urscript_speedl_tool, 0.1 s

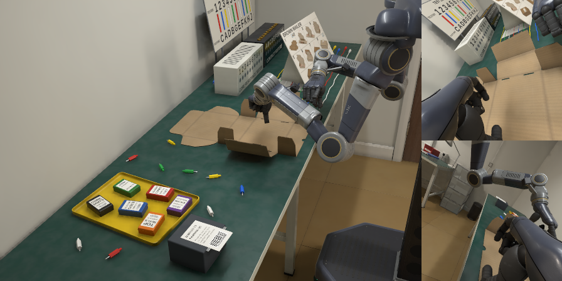R 375 771 1556, -7 88 -46, -43 -44 -79, 28, tips 16 17 109, 16 77 107, 6 43 74, -10 40 66, -21 39 60. L 161 759 1487, 2 99 16, 10 16 -98, 29, tips 16 -16 109, 16 -78 108, 6 -44 74, -10 -40 66, -21 -39 60. Base. Camera 858, -3 50 87, 100 5 0

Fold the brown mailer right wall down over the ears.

speedl(in_tool([-0.025, 0.008, 0.149, 0.04, 0.11, -0.01]), a=5) # right
rq_move(176) # right
set_thumb([0.000, 0.000, 0.000]) # right
set_index([0.000, 0.000, 0.000]) # right
set_middle([0.000, 0.000, 0.000]) # right
set_ring([0.000, 0.000, 0.000]) # right
set_little([0.000, 0.000, 0.000]) # right
speedl(in_tool([0.068, -0.061, 0.133, -0.41, -0.05, -0.42]), a=5) # left
rq_move(176) # left
set_thumb([0.000, 0.000, 0.000]) # left
set_index([0.000, 0.000, 0.000]) # left
set_middle([0.000, 0.000, 0.000]) # left
set_ring([0.000, 0.000, 0.000]) # left
set_little([0.000, 0.000, 0.000]) # left
set_base([0.000, 0.000, 0.00])
